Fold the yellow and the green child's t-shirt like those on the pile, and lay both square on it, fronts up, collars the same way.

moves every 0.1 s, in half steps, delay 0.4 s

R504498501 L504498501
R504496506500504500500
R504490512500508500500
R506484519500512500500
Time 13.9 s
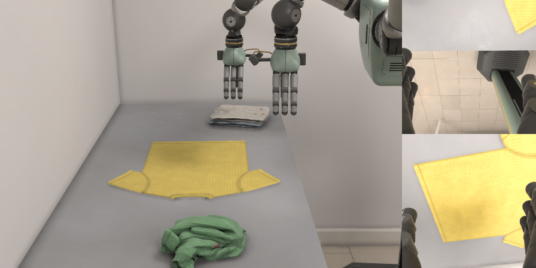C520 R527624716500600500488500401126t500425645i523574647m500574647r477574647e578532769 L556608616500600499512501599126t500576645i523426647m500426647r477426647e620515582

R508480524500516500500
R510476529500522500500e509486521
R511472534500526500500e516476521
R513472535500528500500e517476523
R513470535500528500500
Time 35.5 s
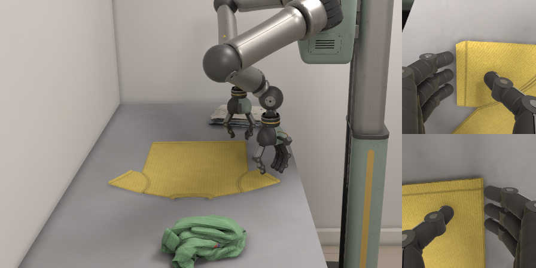C520 R533680753500600500600500495036t500472645i523526646m500526646r477526646e526566813 L553680669500600500412500453037t500528645i523473647m500474647r477474647e516581611

hold
hold
R502500501
hold
R502502501 L503500499
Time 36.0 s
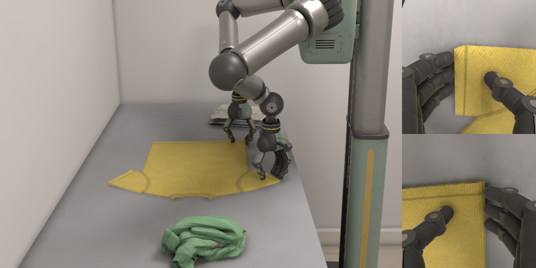C520 R533684752500600500600500495036t500472645i523526646m500526646r477526646e528570814 L554684669500600500412500452037t500528645i523473647m500473647r477474647e518584609

L502502501
R502502501 L502504501
R502504501 L502504501
R502504501 L502504501
R503504499 L502504501
R503504499
R502504501 L503502499
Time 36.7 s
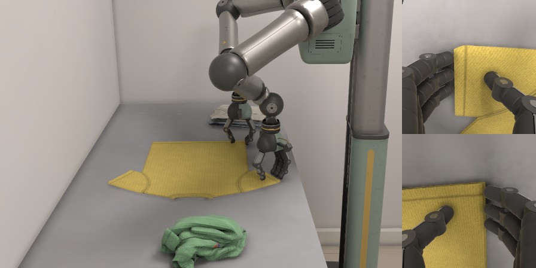C520 R533684753500600500600500495036t500472645i523526646m500526646r477526646e528571814 L554684669500600500412499452037t500528645i523473647m500473647r477474647e518585609

R502504501 L502504501
R502504501t500499500 L502506501
hold
L500504500
Rt500499501
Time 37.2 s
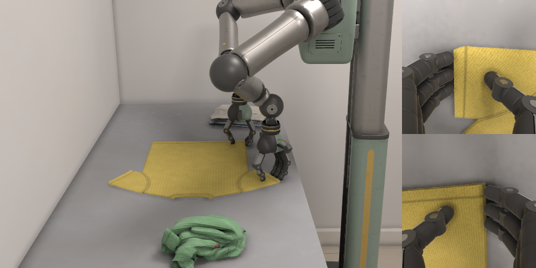C520 R533685752499600500600501495036t500472645i523526646m500526646r477526646e528571814 L554685669499600500412499452037t500528645i523473647m500473647r477474647e519585609

hold
Lt500501500m500500499
Rt500498501 Lr500500499
R502504501501500498500
R502504501501500496500 L502502501503500497500
R502504501500500494500 L502502501504500495500m500500501
R502502501498500493500 L502504501504500495500t500501501
R502504501498500493500t500500501i500499501m500499501r500499501 L500504500502500494500t500497500i500502500m500501500r500501500
R502504501500500494500t500503499i500499500m500499500r500499500 L502502501502500494500t500489497i500506498m500505498r500505499
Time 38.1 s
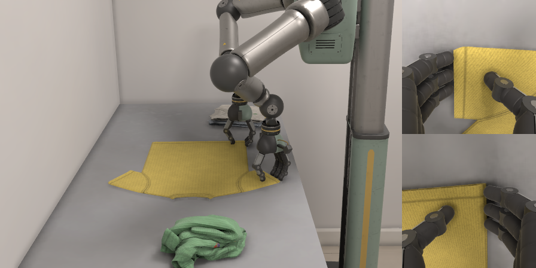C520 R533685752499600500600501495036t500473645i523526646m500526646r477526646e528571814 L553685669499600500412499452037t500528644i523473646m500473646r477474646e519585608

Rt500510498i500495499m500495499r500495499 Lt500480494i500511497m500510497r500510498
Rt500516495i500492498m500492498r500492498 Lt500480493i500511497m500511497r500511497
Rt500512497 Lt500489497i500507499m500507499r500507499
Rt500505499 L502500501t500498501i500503501m500503501
Rt500500501i500499500m500499500r500499500 L502502501t500504503r500500501
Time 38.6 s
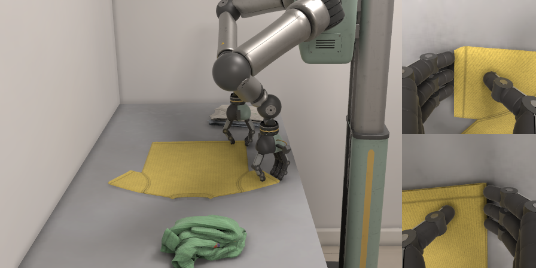C520 R532685752503600500600497495034t500474644i523525646m500525646r477525646e528571814 L553685669503600502412504452029t500523643i523477645m500476646r477476646e521584605

R502502501t500497502i500500501m500500501r500500501 Lt500505503i500500501m500500501r500500501
R502504501t500496502i500501501m500501501r500501501 L503502499t500505503i500499501r500499502
Lt500505503m500500501
Rt500495503 L502504501t500505503i500499501
Ri500501501 Lt500505503
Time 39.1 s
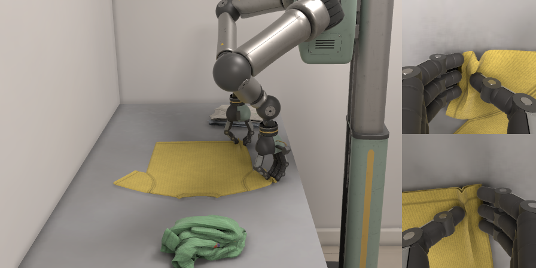C520 R533686752504600500600496495015t500485642i523518645m500518645r477518645e528571814 L554686669504600502412504452010t500511641i523485645m500483645r477484644e521584605

Rm500501501r500501501 L500504500
Rt500494503i500501501m500502501 Lt500507502i500498500m500499500r500497500
Rt500492502i500503500m500503500r500502500 Lt500510503i500496501m500496501r500495501
R502504501t500491502m500503500r500503500 L500504500t500511503i500494500m500495500r500494501
Rt500490502i500503500 Lt500512503m500495500r500494501
Rt500490503 Lt500512503m500497500
R500502500t500489503 L501504498t500513503r500496500
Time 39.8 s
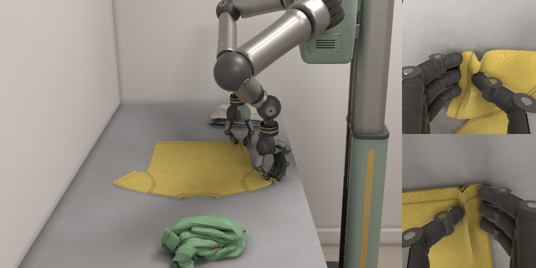C520 R533686752504600500600496495018t500485643i523519646m500520646r477520646e528571814 L554686669504600502412504452014t500513642i523483646m500482646r477483646e521584605

Rt500489503 Lt500513503
Rt500495502i500499500m500499500r500499500 L499504497t500507503i500501500m500502500r500501500
Rt500500501 Lt500501501
Rt500508498i500495499m500495499r500495499 L500504500t500492499i500505499m500506499r500506499
Rt500515495i500492498m500492498r500492498 L500504500t500484495i500509498m500509497r500510497
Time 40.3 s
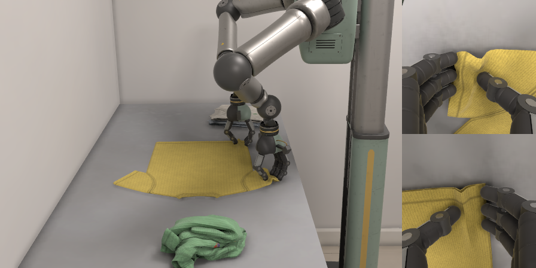C520 R533685752504600500600496495026t500479643i523522646m500522646r477522646e528571814 L554685669503600502412504452026t500520643i523478646m500477647r477476647e521584605

Rt500518493i500490497m500490497r500490497 L502502501t500480492i500511497m500511496r500512496
R504502501t500515494i500491497m500491497r500491497 Lt500485494i500509497m500509497r500509497
Rt500507498i500495499m500495499r500495499 L504500500t500495499i500504500m500504500r500504500
R502502501t500499502i500499501m500498501r500499501 L502502501t500502503i500500501m500502501r500500502
Rt500496504i500502502m500499501r500502502 L502504501t500505504i500498502m500501501r500498502
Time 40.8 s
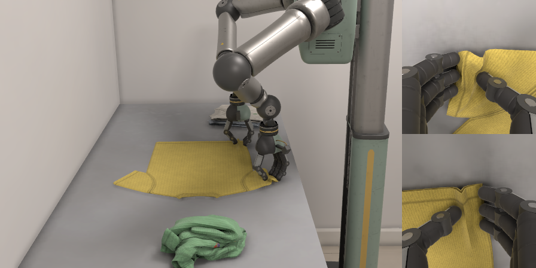C520 R533686752504600500600496495012t500487641i523517645m500517645r477517645e528571814 L553686669503600502412504452010t500512641i523484645m500484645r477484645e521584605

R502504501t500494504m500500501 L502504501t500505504
L502506501t500505503m500500501r500498501
Rt500495502i500502501m500501501r500502501 Lt500506503i500498501
Rt500495502 L500504500m500499501
Rt500494503i500503502m500502502 Lt500507503i500497501m500498501r500497502
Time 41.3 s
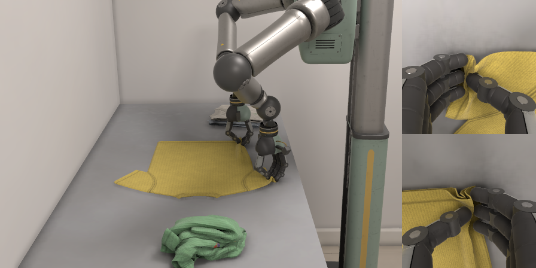C520 R533686752504600500600496495003t500493641i523511644m500513645r477512645e528572814 L554686669504600502412504452001t500507640i523489645m500488645r477489644e521584605

R502504501t500492504i500505502m500503502r500504502 L500504500t500509503i500496501m500496501r500496501
Rt500491504i500505502m500504502r500505502 Lt500511503i500495501m500495501r500495501
R502504501t500490503i500505501m500505501 Lt500511504i500496501m500495501r500495502
Rt500489503i500504501r500504501 L500502500t500511504i500497501m500496501r500495502
R501504503t500489503i500504501m500504501 Lt500512504i500497501m500496501
Rt500489503r500503501 Lt500512504i500499500m500499500r500496501
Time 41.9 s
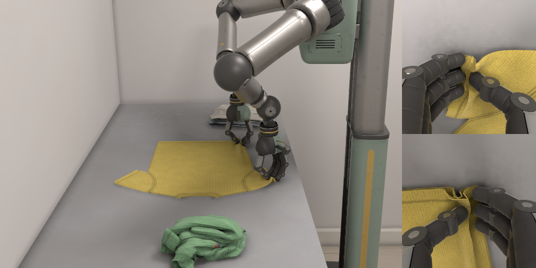C520 R533686752504600500600496495007t500489642i523514646m500514646r477514646e528571814 L554686669504600503412504452007t500510642i523485646m500486646r477486645e521584605

Rt500495502i500500501m500499500r500499500 Lt500506503i500501500m500502500r500500501
R502504501t500500501i500498499r500498499 Lt500501501r500502499
Rt500508498i500494498m500494498r500494498 Lt500493498i500506498m500506498r500507498
Rt500514495i500491497m500491497r500491497 L501504498t500486495i500509497m500509497r500510497
R502502501t500517492i500490496m500490496r500490496 Lt500484493i500510496m500510496r500510496
Rt500516492i500491497m500490497r500490497 Lt500485493i500509497m500509497r500509497
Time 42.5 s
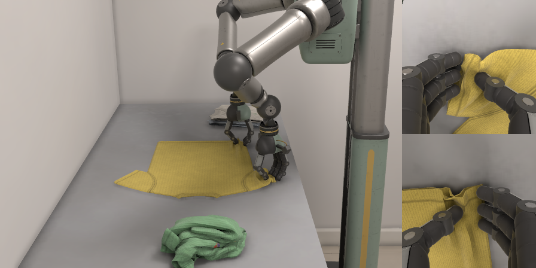C520 R533685752504600500600496495016t500484643i523518647m500517647r477517647e528571814 L554685669503600502412504452015t500516643i523483646m500483647r477483647e521584605

R502502501t500509496i500495499m500493498r500494499 L504500501t500491496i500505499m500508498
Rt500505498i500499500m500493498r500498500 L504502501t500495499i500501501m500506499r500501501
R502504501t500501501i500501502m500494499r500501502 Lt500499501i500498502m500505499r500498502
Rt500498502i500503502m500496500r500503502 L502504501t500501501i500497502m500504499r500497502
Rt500497503i500503502m500497500r500503502 L502504501t500502502i500497502m500504500
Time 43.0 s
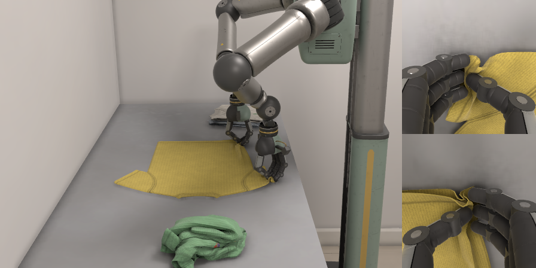C520 R533686752504600500600496495000t500496639i523506643m500512645r477506643e528572814 L553686669504600502412504452000t500505640i523494643m500488645r477495643e521584605

Rt500496502 Lt500504502i500497501m500503500r500497501
Rt500496502i500503501r500502501 Lt500504502i500498501m500502500
Rt500495503m500499501r500503501 L500504500t500504503i500498501m500501500
R502502501t500495503i500503502m500501501 Lt500505503i500499501r500498501
Rt500494503i500504502m500502501 Lt500503502
Rt500501500i500499500m500499500r500498500 L500502500t500497499i500504499m500504499r500503500
Rt500507497i500496498m500495498r500494498 Lt500490496i500507497m500508497r500506498
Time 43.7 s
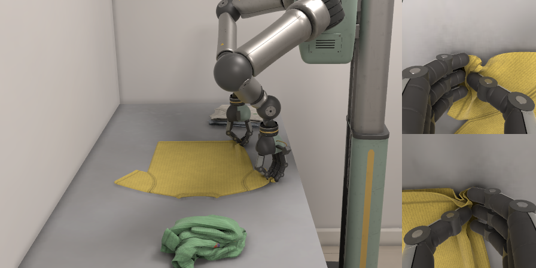C520 R533686752504600500600496495000t500493642i523508645m500510645r477508645e528571814 L554686669504600502412504452001t500507642i523490646m500489646r477492645e521584605

Rt500513494i500493497m500492497r500491497 Lt500487494i500509496m500510496r500508497
Rt500518490i500490496m500489495r500489495 L502504501t500482490i500510496m500514495r500510496
R502504501t500518490i500491497m500487495 Lt500482489m500515494
Rr500494498 L502502501i500505498m500516494
Ri500496499m500486495 Lt500482489i500503499r500504498
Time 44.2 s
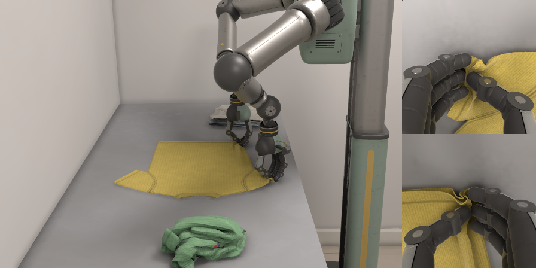C520 R533686752504600500600496495000t500495642i523506644m500510646r477504644e528571814 L553686669504600502412504452000t500505642i523496644m500488646r477496644e521584605

Rt500513492i500497499m500485494r500495498
Ri500497499
Rm500484494 Lm500517494
Rr500496498
hold
hold
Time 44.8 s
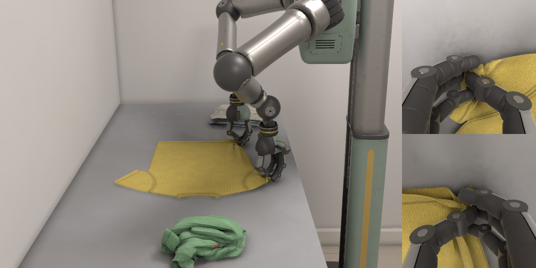C520 R533686752504600500600496495000t500502639i523497641m500512646r477498642e528571814 L553686669504600502412504452000t500504641i523503641m500487646r477502642e521584605

R504502501 L502498501500502500500
R502500501501500498500 L502492501501504498500
R501496503500500496500 L502484501501506498500t500483490m500518493
R501494503500500496500t500512493 L498476499501508498500i500501500r500503499
R499492502500500496500i500499500m500483493r500496499 L495472502501510496500
R498488499500500496500 L493468502501510496500m500520492
R496486500500500494500t500512493i500499500m500482493 L487466501503510497500t500484490i500501499
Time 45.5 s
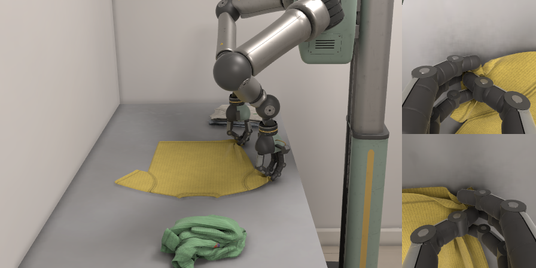C520 R533685752506600500600494495000t500503638i523496641m500512647r477497642e528571814 L554684669505600503411506455000t500502641i523504641m500486647r477502641e521583604

R496486500500500494500t500512492i500498500r500496498 L483464500504512495500
R494486500500500494500t500512492m500481492 L479464499502512494500
R493486502501500492500t500512492 L476464502502512494500i500501500
R490488503499500491500 L473466503502514494500
R491488501498500493500m500480492 L470468501502514494500
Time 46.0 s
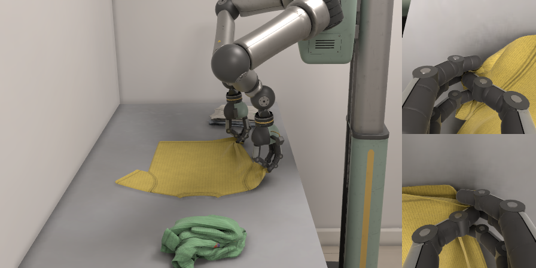C520 R532682752511599499599489495000t500504639i523495641m500513647r477495642e527569814 L550675669509599504407510464000t500501641i523505640m500486647r477504641e520575602

R489486500500500494500 L466468500502512494500
R489486500501500492500t500513492 L463470501504512495500
R489490500499500491500 L461474502504512495500e495468502
R487492501498500493500i500499499 L459476502502512494500r500501500
R487490501500500494500r500499500 L454478502501514496500m500521492
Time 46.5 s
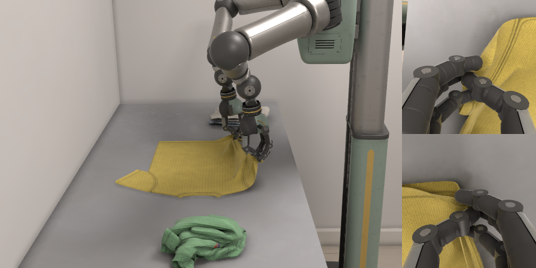C520 R529679753519598499598481495000t500504639i523494641m500512648r477493641e526566813 L542666669515599505404516476000t500501641i523505640m500485648r477504641e519567599

R487490501500500494500m500479491r500499500 L454480502501514496500
R491494501500500496500i500499500r500499500 L471488502
Rt500511493 Lt500485491r500501500
Rt500509494i500501501m500480492r500501501 L502498501500500500500
Rt500507496i500502502m500481493r500502502 L504498501i500501500m500522491
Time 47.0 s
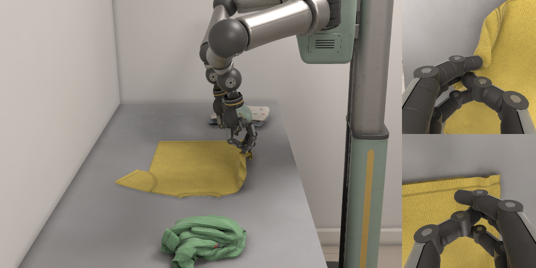C520 R525676753526597499597474495000t500506639i523493640m500513648r477492640e525565812 L530660669520598505403521489000t500500640i523506640m500485648r477505641e518560599

Rt500501499i500505503m500485495r500506503 Lm500523491
Rt500495502i500507504m500489497r500508504 L502498501r500501499
Rt500491503i500508504m500492498r500509504 Lt500485490
Rt500492503i500506503m500494498r500507503 Li500501500
Rt500495502m500494498r500503501
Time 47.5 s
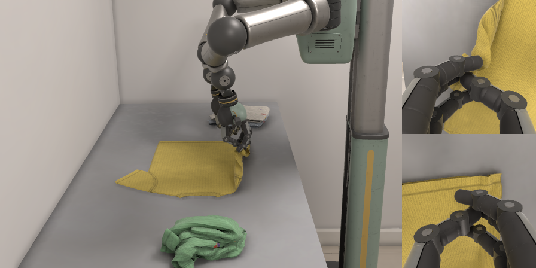C520 R525676753527596499596473496000t500504640i523495642m500513649r477494642e525564811 L529660670521598505403521489000t500499640i523506641m500484648r477506641e518559600

Ri500501500
hold
hold
R504498500500504500500
R507498498502510501500
R509498499501516503500t500497501i500502501m500498499r500502501
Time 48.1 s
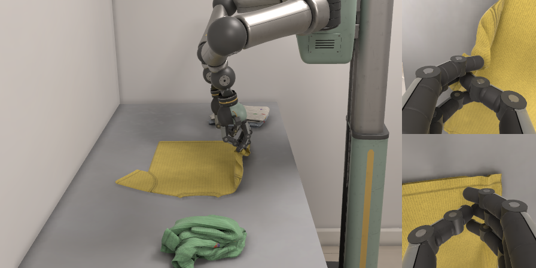C520 R525676753527596499596473495000t500496642i523502646m500509648r477502646e525564811 L529660670521598505403521489000t500498640i523507641m500484648r477507640e518559600

R510498497501520503500t500495501i500503501m500499499r500504501
R512498496503524503500t500490502i500508501m500503499r500508501
R514496497503526503500t500495501i500504500m500500499r500504500
R517496496503528503500t500494501i500506500m500503500r500506500
R517498496505530504500t500497500i500503500m500502500r500503500
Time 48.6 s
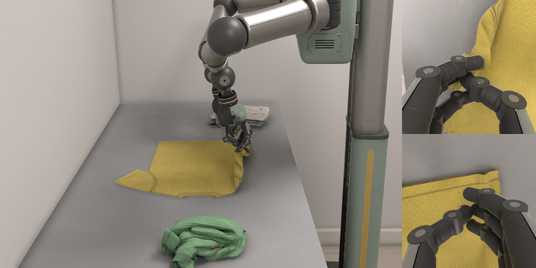C520 R526676752525597497595475484000t500494643i523504646m500509648r477503646e526565813 L529660670521598505403521489000t500498640i523507641m500484648r477507640e518559600

R517498496505532504500t500495500i500506500m500505499r500506500
R515498495503532503500t500498500i500502500m500502499r500503500
R515500495503532503500t500496500i500505500m500504499r500505500
R517500496503532503500i500503500m500502500r500503500
R517500496503532503500t500495501i500506500m500505500r500505500
